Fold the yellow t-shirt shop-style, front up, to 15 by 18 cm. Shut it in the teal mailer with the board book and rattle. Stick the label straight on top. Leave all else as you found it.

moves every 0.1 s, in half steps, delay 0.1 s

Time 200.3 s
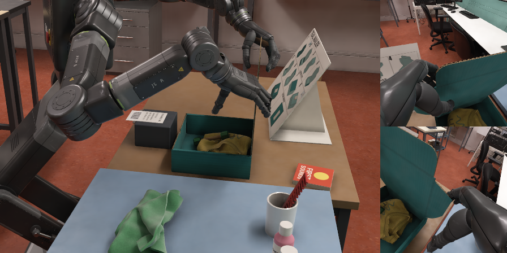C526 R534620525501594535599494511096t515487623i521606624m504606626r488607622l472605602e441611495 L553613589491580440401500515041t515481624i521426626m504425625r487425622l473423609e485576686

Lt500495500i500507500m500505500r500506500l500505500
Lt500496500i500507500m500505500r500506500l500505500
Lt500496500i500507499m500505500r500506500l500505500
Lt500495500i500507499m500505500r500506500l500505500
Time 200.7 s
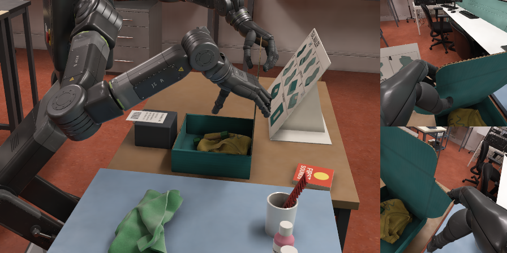C526 R534620525501594535599495511096t515488623i521606624m504606626r488607622l472605602e441611495 L553613589491580440401500515027t515475625i521435626m504431625r487433622l472430609e485575685

Lt500495500i500506500m500505500r500506500l500505500
Lt500495500m500505500r500506500l500505500
Lt500495500i500505500m500505500r500506500l500504500
Lt500495500i500506500m500505500r500506500l500505500
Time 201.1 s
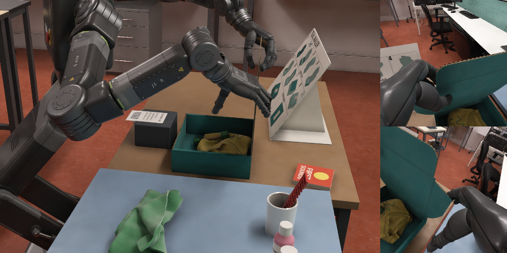C526 R534620525501594535599494511096t515487623i521606624m504606626r488607622l472605602e441611495 L553613589491580440401500515016t515470625i521441626m504437625r487440622l472436609e485575686

Lt500495500i500506500m500505500r500506500l500504500
Lt500495500i500506500m500505500r500506499l500504500
Lt500495500m500505500l500505500
Lt499495500m500505500
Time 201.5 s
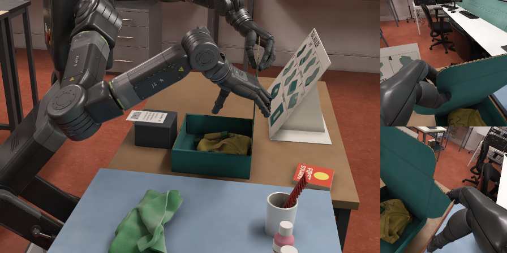C526 R534620525501594535599494511096t515487623i521606624m504606626r488607622l472605602e441611495 L553613589491580440401500515004t516464625i522447626m504443625r487447622l472441609e485575686

Lt499499500m500505500l500505500
Lt500495498i499505498m500500499l501507500
Lt501490496i499508497m500500499
Lt502484494i499510496m500501498r501502499
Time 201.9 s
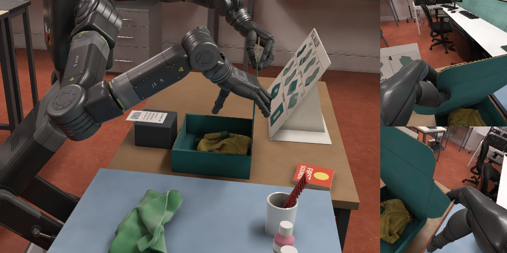C526 R534620525501594535599494511096t515487623i521606624m504606626r488607622l472605602e441611495 L553612589491580440401500515000t515463625i521449626m504447625r487448621l472449609e485575686

Ll500501500
hold
hold
Ll500501500
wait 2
R495496504 Ll501502499
R491496505
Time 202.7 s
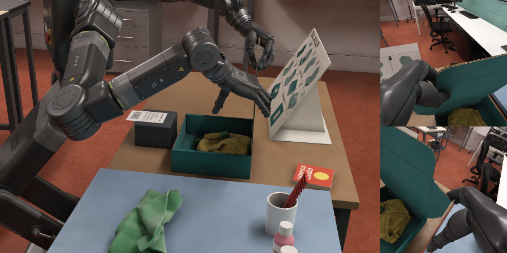C526 R534620525501594535599494511096t515487623i521606624m504606626r488607622l472605602e441611495 L553613589491580440401500515000t516462624i522449626m504447624r488448621l472449610e485576686

R488498504
R485498504
R481500505502502499500
R478500505502500496500
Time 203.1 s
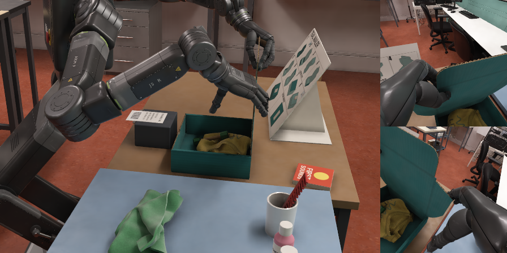C526 R533620526501594535599494511096t515488623i521606624m504606626r488607622l472605602e440612496 L553613589491580440401500515000t516462624i522449626m504448624r488448621l472450609e485576686

R478502505503500495500
R478502505503500495500i501499501
R479502506503500495500
R482502509503498495500
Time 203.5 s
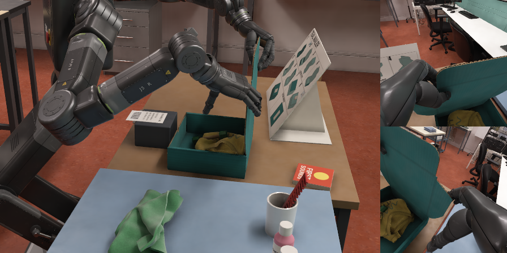C526 R528620526505593537599491510096t515488623i521607623m504606626r488607622l472605602e435616498 L553613589491580440401500516000t515463624i522450625m504448624r488448621l472449610e485576686

R483502511505498493500i500497501 Li498507498
R484502513505500493500i500496501 Lr500501499
R486502514503500495500
R486502514502500496500 Lt503484495
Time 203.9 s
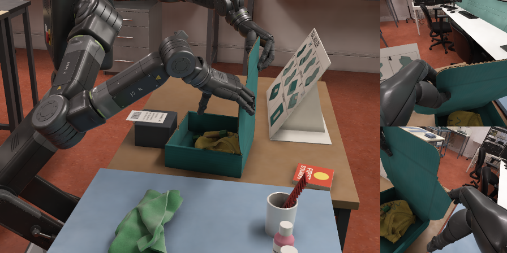C526 R525621528509591540598486510096t515488623i521606624m504606626r488607622l472605602e431620501 L553612589491580440401501516000t515463625i521451625m504448624r488447622l472448610e485576686

R490502513502498496500i500498501 Li500506498l502504499
R493500511i500497501 Li500505498
Ri500495501
Ri501495501 Ll502505498
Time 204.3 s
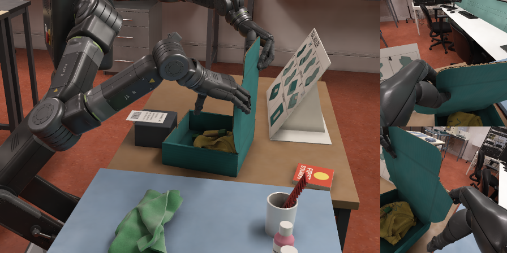C526 R523621530511590541598483510096t515488623i520605624m504606626r488607622l472605602e428623503 L553612589491580440401501516000t515464625i521451625m504448624r487447621l472447610e485576686

R500500503i501496501 Li499503499r500501500
Ri501495502
Ri501495502
R501498502t500505502i500497501m500495500r500495500l500497502 Lt504483494i500503499r500502499
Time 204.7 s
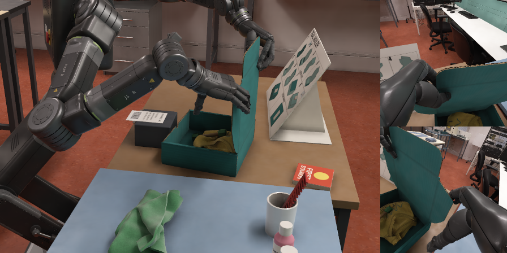C526 R523621530511590541598483511096t515487623i521600626m504606626r488607622l472605602e428623503 L553612589491580440401501516000t515464625i520452625m504448624r487446622l472448610e485576686

R504500499i500501500
R507500497i500503499l500497502
R509498492500502500500t499506500m500496499r500496500l501496502
R512498490t499506500i500502499m500496500r500496500
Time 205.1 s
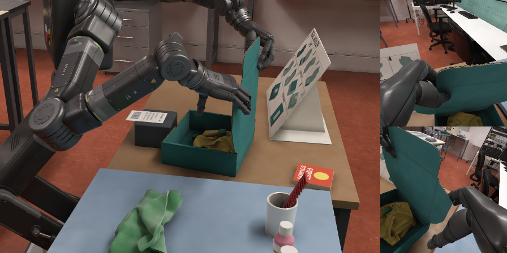C526 R524622530511590541598483511094t516492624i521601626m504602626r488602622l472601604e429622503 L553612589491580440401501516000t515464625i521451625m504448624r487446622l472448610e485576686

R513498487498502501500m500495500r500496500l500497502 Ll501504498
R512498486497502500500t500505500m500494500r500496500l500498501
R509498485497504500500t500505500r500496500l500497501
R506496485497506500500t500505500m500495500r500496500l500495502
